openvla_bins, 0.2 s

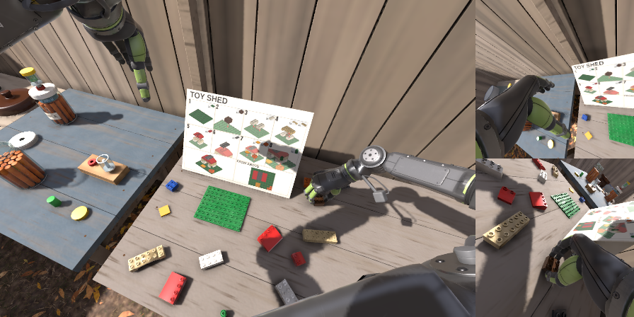R 274 139 708, -1 65 76, -100 -1 0, 28, tips 15 23 125, 23 65 125, 6 65 125, -10 40 66, -22 39 60. L -188 -161 424, 0 64 77, 26 74 -62, 96, tips 15 12 123, 21 -106 124, 4 -106 125, -13 -107 122, -28 -104 102. Base. Camera 653, 0 -64 -77

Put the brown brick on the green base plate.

128 122 120 128 128 128 27 131 148 117 127 118 124 127 118 124 128 128 127 128 128 127 128 128 128 128 128 128 255 128 128 128 128 128 128 128 128 128 128 128 128 128 128 128 128 128 128
